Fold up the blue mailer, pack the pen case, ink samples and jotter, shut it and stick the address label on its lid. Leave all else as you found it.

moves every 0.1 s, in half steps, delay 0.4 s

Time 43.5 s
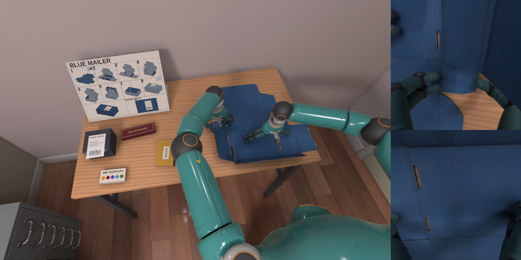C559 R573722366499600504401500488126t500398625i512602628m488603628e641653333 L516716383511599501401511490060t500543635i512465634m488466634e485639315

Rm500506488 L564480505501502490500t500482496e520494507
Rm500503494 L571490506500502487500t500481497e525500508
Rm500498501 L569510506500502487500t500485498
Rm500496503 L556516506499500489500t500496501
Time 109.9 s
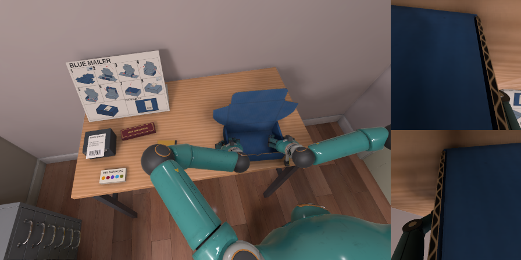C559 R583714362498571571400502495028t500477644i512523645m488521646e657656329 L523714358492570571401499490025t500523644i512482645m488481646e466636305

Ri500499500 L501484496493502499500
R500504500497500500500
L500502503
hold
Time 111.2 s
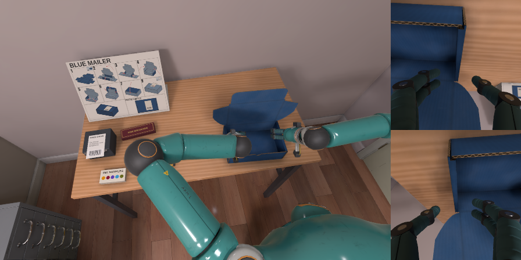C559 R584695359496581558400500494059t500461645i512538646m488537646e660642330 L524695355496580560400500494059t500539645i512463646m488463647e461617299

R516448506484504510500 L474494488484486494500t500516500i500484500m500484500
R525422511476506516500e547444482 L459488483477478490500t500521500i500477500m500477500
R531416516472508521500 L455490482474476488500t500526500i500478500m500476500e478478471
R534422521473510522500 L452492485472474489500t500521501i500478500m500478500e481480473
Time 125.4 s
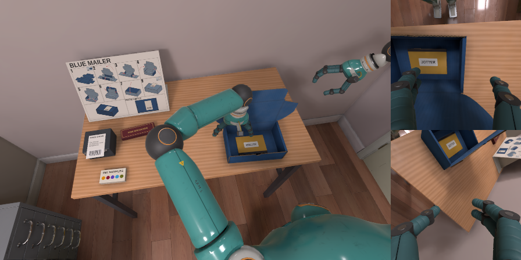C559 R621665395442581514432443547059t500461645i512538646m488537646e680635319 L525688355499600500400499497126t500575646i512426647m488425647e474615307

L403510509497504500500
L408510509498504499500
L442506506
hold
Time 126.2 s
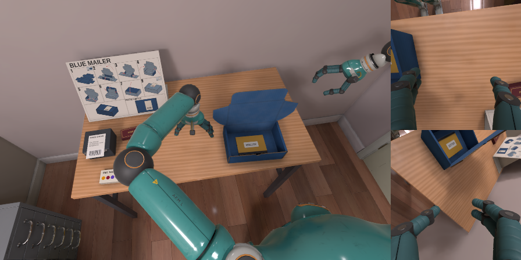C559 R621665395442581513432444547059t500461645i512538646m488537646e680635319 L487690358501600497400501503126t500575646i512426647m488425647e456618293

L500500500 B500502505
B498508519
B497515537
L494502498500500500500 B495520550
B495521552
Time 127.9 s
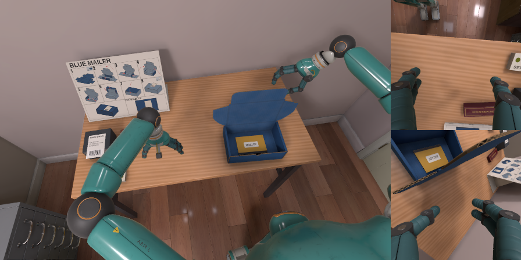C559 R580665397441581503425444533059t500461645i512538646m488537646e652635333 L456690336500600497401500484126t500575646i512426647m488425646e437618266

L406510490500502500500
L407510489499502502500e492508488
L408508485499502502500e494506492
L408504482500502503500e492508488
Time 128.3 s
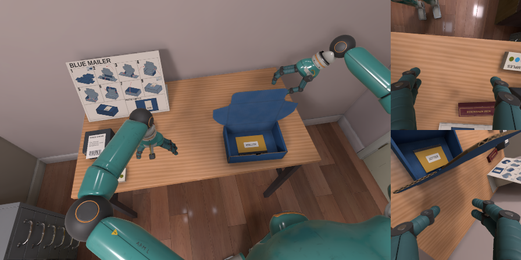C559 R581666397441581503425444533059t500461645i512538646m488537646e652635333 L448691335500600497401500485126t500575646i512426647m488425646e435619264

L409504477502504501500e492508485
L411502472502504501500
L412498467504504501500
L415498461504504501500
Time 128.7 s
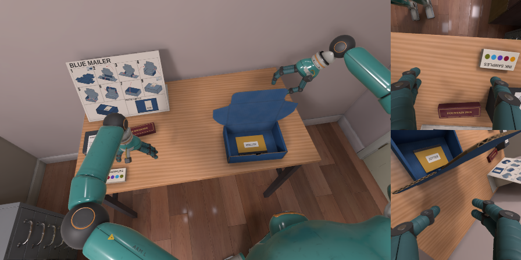C559 R581665397441581503425444533059t500461645i512538646m488537646e652635333 L427693333500600496401500487126t500575646i512426647m488425646e433622261

L422496459504504501500
L453496475
L484498491
hold
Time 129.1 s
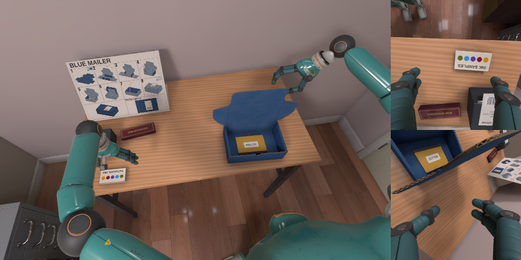C559 R580665397441581503425444533059t500461645i512538646m488537646e652635333 L405693326500600499401500490126t500575646i512426647m488425646e430624256

hold
hold
hold
L506538502t500502499i500498499m500498499
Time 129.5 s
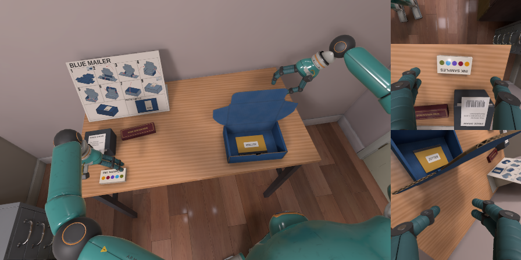C559 R580665397441581503425444533059t500461645i512538646m488537646e652635333 L397693321500600500400500491126t500575646i512426647m488425646e429625254

L509578505e501528511
L507594504e501536517
L503586503e502538513
L501572498e502536510
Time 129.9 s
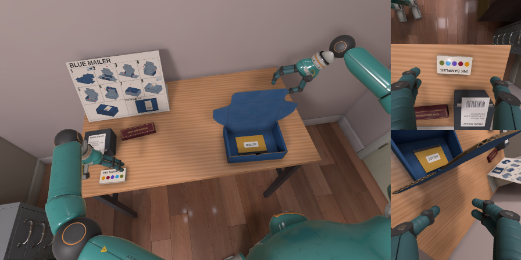C559 R580665397441581503425444533059t500461645i512538646m488537646e652635333 L397693321500600500400500491126t500575646i512426647m488425646e429625254

L500552500e503526508
L500526500
hold
hold
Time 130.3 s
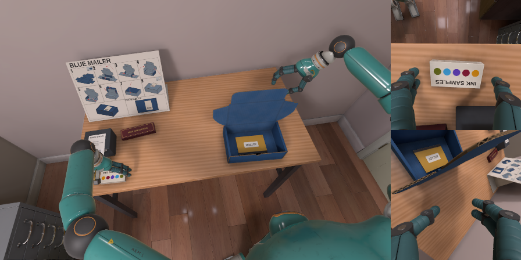C559 R580665397441581503425444533059t500461645i512538646m488537646e652635333 L398714322500600500400500491126t500577645i512424646m488423646e430634258

hold
Lt500494501i500506501m500506501
Lt500486501i500514501m500514501
Lt500486501i500512501m500512501
Lt500488500i500513500m500513500
Lt500491500i500513500m500512500
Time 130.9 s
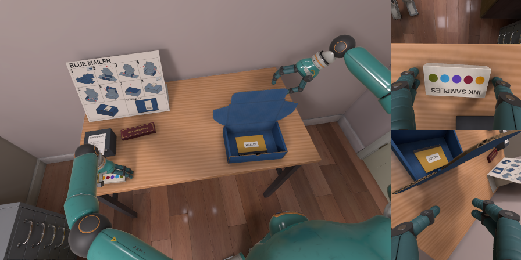C559 R580665397441581503425444533059t500461645i512538646m488537646e652635333 L398718322500600500400500491126t500577645i512424646m488424646e430636258

Lt500492500m500506500
Lt500498501i500507501m500501501
Lt500500502i500504501m500505501
Lt500494503i500509502m500510502
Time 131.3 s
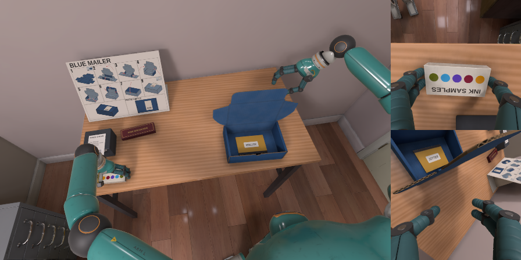C559 R581665397441581503425444533059t500461645i512538646m488537646e652635333 L398717322500600500400500491111t500565645i512436646m488437646e430635258

Lt500486503i500513502m500514501
Lt500484503i500513502m500514502
Lt500482502i500515501m500516501
Li500515501
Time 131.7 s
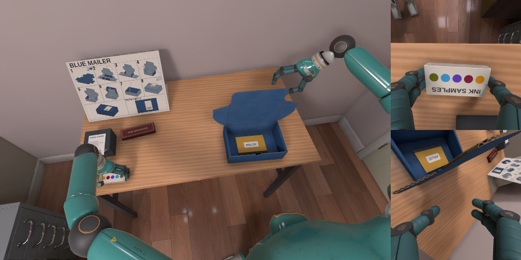C559 R581665397441581503425444533059t500461645i512538646m488537646e652635333 L398717322500600500400500491108t500565645i512440646m488440646e430635258

hold
Li500515501
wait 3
L502462501
L510422503
L537418516499498502500
L569446524496496502500
L587470530494494500500e510472513
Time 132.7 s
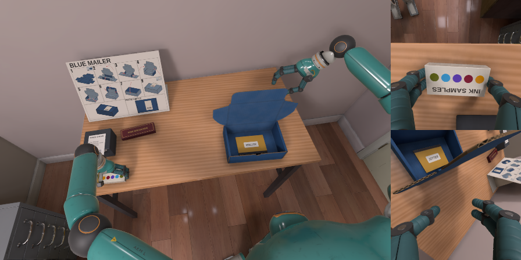C559 R581665397441581503425444533059t500461645i512538646m488537646e652635333 L398717322500600500400500491104t500562646i512442646m488442647e430635258

L596482529496492499500e511474518
L601486523
L601486518498496499500
L600484512498496499500
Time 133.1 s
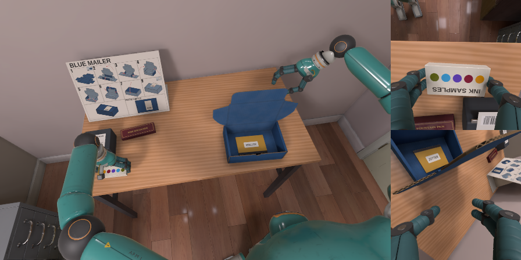C559 R580665396441581503425444533059t500461645i512538646m488537646e652635333 L406703325499600499401499490103t500563646i512442646m488442647e429627256

L601484508498496499500
L602482503501496498500e510482513
L602482500e511478512
L600480496501498498500
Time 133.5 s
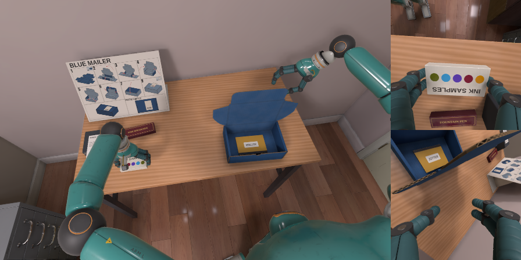C559 R580665397441581503425444533059t500461645i512538646m488537646e652635333 L428699330499600497401498485103t500563646i512442646m488442647e431623259

L602480495501496496500
L602478495503496497500
L600480494501496498500
L602482495501496498500e525482532
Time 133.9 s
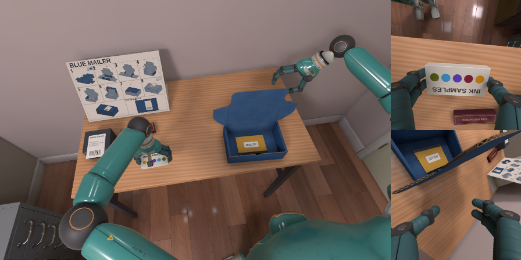C559 R580665397441581503425444533059t500461645i512538646m488537646e652635333 L450695331499600497401499483103t500563646i512442646m488442647e434619262

L602484495501496498500e530482536
L602484495501496498500e534484540
L596486498501496498500
L558494500
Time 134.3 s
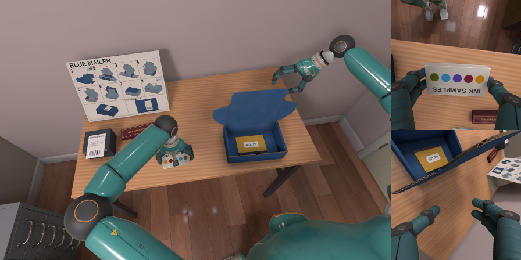C559 R580665397441581503425444533059t500461645i512538646m488537646e652635333 L472691329500600499402500480103t500563646i512442646m488442647e437617266

L518498500
L500500500501500498500
hold
B501500499
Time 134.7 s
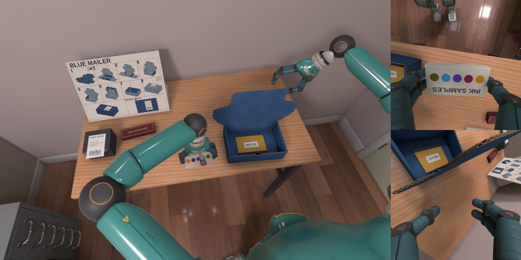C559 R580666397441581503425444534059t500461645i512538646m488537646e652635333 L496687328500600500403501477103t500563646i512442646m488442647e445613276

B505500489
B512500472
B519499455
B524499444
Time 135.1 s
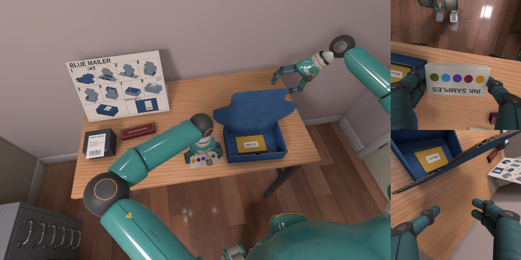C559 R580665397441581503425444533059t500461645i512538646m488537646e652635333 L497687328501600501403501477103t500563646i512442646m488442647e445613276

B525499442
B523499448
B517499461
B509500478
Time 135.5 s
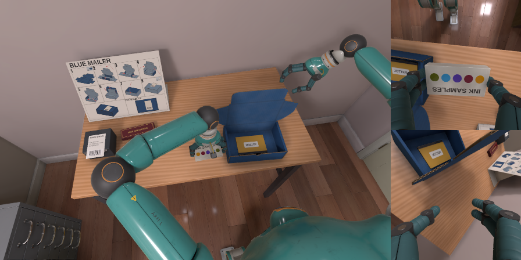C559 R592665399441581508427444539059t500461645i512538646m488537646e659635330 L503687337501600501401501484103t500563646i512442646m488442647e448613289

hold
Lt500485501i500515501m500516501
hold
hold
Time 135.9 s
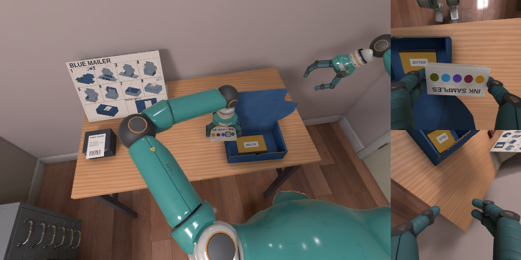C559 R618666403443581517435444551059t500461645i512538646m488537646e672635323 L520688357501600500400501501103t500563646i512442646m488442647e458613318

hold
hold
hold
L546500495500498500500
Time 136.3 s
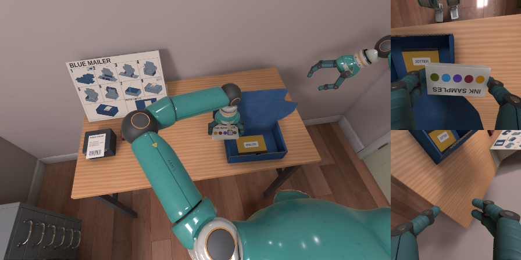C559 R618665402443581517435443551059t500461645i512538646m488537646e672635323 L520687356501600501400501501103t500563646i512443646m488443647e458613318

L596502492500494500500
L616508497500492503500e590502548
L611518503499492502500e594506544
L594538504500494500500e587520537
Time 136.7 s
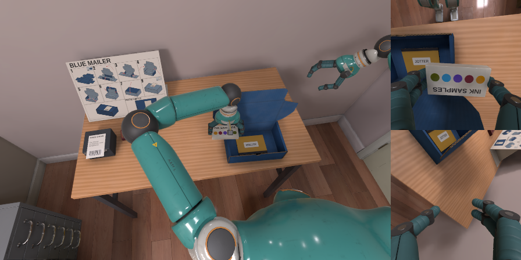C559 R618665402443581517435444551059t500461645i512538646m488537646e672635323 L520687356501600500400501501103t500563645i512443646m488443647e458613318

L573562504500494500500e572536530
L541584504e546548521
L514598502e518556513
L500586500e506550508
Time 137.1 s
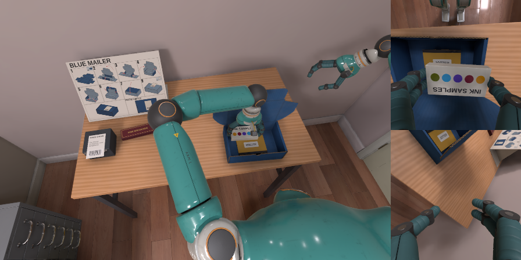C559 R618665402443581517435444551059t500461645i512538646m488537646e672635323 L542689356500600500400500496103t500564645i512443646m488443647e476614327

L497558500e505534504
L500528500e502516501
L500510500e500506500
Le497500500
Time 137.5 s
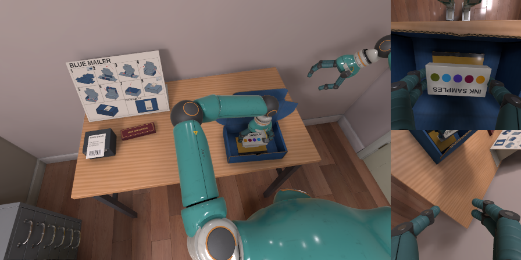C559 R618665402443581517435444551059t500461645i512538646m488537646e672635323 L553707356499600500400499493103t500564645i512443646m488443647e487624332

hold
hold
L500502500t500488502i500510501m500510501
L500504500t500496501i500503501m500503501
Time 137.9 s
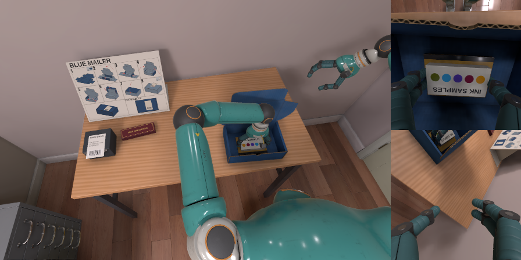C559 R618666402443581517435444551059t500461645i512538646m488537646e672635323 L553715356500600500400500493103t500564645i512443646m488443647e487629333

L498502499t500501500i500499500m500499500
L498498499t500502500i500498500m500498500
L500488500t500503500i500497500m500497500
L500472500t500503500i500496500m500496500
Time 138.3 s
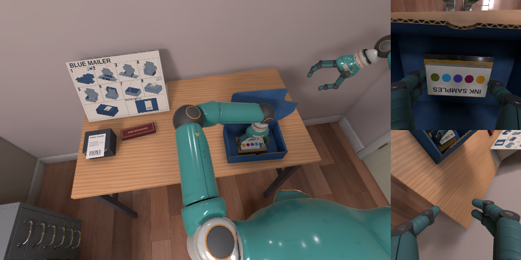C559 R618665402443581517435444551059t500461645i512538646m488537646e672635323 L553715357500600500400500493103t500564645i512443646m488443647e487629333

L500446500t500506500i500491500m500491500
L500428500t500502500m500493500
L500418500i500495500e492452491
L498424499t500498500e495454490
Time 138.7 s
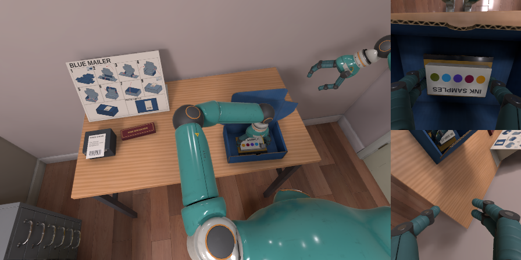C559 R618666402443581517435444551059t500461645i512538646m488537646e672635323 L552714356500600500400500493110t500567645i512441646m488441647e487628333

L500452500e500472494
L500486500
hold
hold
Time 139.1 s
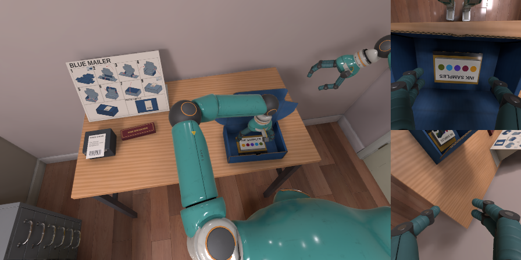C559 R618665402443581517435444551059t500461645i512538646m488537646e672635323 L552700357500600501400500493121t500570645i512432646m488432647e485620331

L463488484499486502500t500495500i500504500m500504500
L424478469497470503500t500487500i500512500m500512500
L406476465496464505500i500512500m500512500
L408480469496464505500t500491500i500512500m500511500e429474463
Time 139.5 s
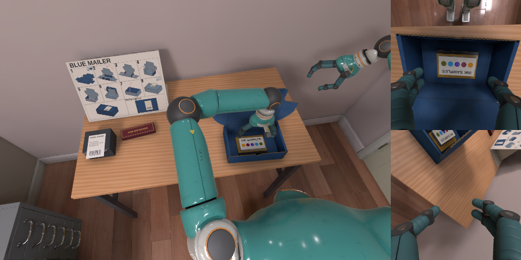C559 R618666402443581517435444551059t500461645i512538646m488537646e672635323 L552694356500600500400500493121t500569645i512432646m488432647e485617331

L409484477495464506500t500495500i500512500m500512500e432476460
L406488483495466506500t500496500i500510500m500510500e436484458
L404494492496466507500t500495500i500505500m500505500
L403496499498464509500t500493500i500503500m500503500
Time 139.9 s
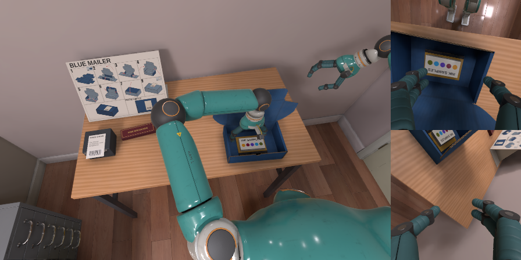C559 R618665402443581517435444551059t500461645i512538646m488537646e672635323 L537689350498600498404497472098t500558645i512443647m488443647e469612324

L404504505498464509500t500501501i500503500m500502500
L406502512498466509500t500496501i500508500m500507500
L406506517498466509500t500496500i500501500m500501500e465498467
L405510524499466510500t500493500i500503500m500503500
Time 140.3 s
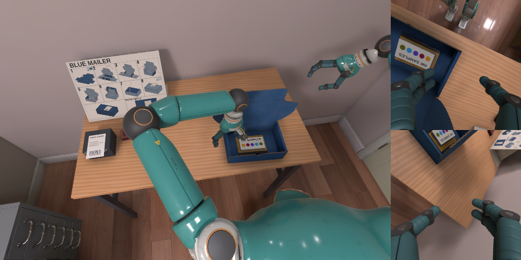C559 R618665402443580517435443551059t500461645i512538646m488537646e672635323 L519687348495600496413493451083t500553645i512453647m488453647e458609317

L407510531502466510500t500498499i500497500m500498500
L409510536503464508500m500498500
L409514538503464508500t500501500
L410516541503466508500
